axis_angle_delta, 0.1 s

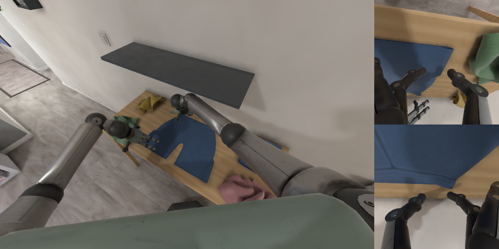R 739 -56 65, 42 -20 -88, 44 90 1, 42, tips 0 -31 145, 23 102 130, 0 29 147, -23 102 130. L 553 216 69, 33 -19 -93, 54 84 2, 42, tips 0 31 145, 23 -103 129, 0 -28 146, -23 -103 129. Base. Head -6 52. Camera 131 -6 723, 61 -7 -79, -10 -99 0

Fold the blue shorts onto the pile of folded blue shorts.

right position: 1.4 0.6 -0.9; rotation: 0.01 1.00 0.04 0.6; gripper: 4.2; thumb: 0.0 0.1 0.0; index: 0.0 0.1 -0.1; middle: 0.0 0.0 0.0; ring: 0.0 0.1 -0.1
left position: 0.1 0.0 -0.9; rotation: 0.21 0.75 -0.63 3.6; gripper: 4.2; thumb: 0.0 -0.1 0.0; index: 0.0 0.0 0.0; middle: 0.0 0.0 0.0; ring: 0.0 0.0 0.0
base: 0.0 0.0 0.0
head: 0.1 -0.1
